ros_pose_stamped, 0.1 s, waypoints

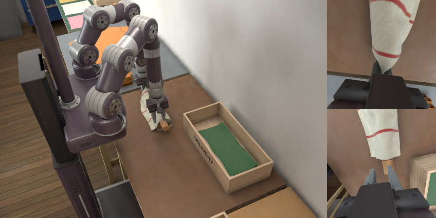R 313 -18 899, 1 2 -100, 100 -3 1, 35. L 342 275 844, 1 0 -100, -100 2 -1, 9. Base. Camera -11 -1060 1923, 24 71 -66, 93 -37 -6
right_pose: {position: {x: 0.3133, y: -0.0180, z: 0.8993}, orientation: {x: -0.719, y: -0.695, z: -0.009, w: 0.003}}
right_gripper: {position: 0.0352}
left_pose: {position: {x: 0.3421, y: 0.2751, z: 0.8440}, orientation: {x: -0.699, y: 0.715, z: -0.002, w: 0.003}}
left_gripper: {position: 0.0092}
base: {forward: 0.0000, left: 0.0000, turn_left: 0.000}

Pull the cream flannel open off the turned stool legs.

right_pose: {position: {x: 0.3007, y: -0.0062, z: 0.9016}, orientation: {x: -0.721, y: -0.692, z: -0.019, w: 0.016}}
right_gripper: {position: 0.0326}
left_pose: {position: {x: 0.3411, y: 0.2759, z: 0.8441}, orientation: {x: -0.699, y: 0.715, z: -0.002, w: 0.003}}
left_gripper: {position: 0.0077}
base: {forward: -0.0004, left: 0.0000, turn_left: 0.000}
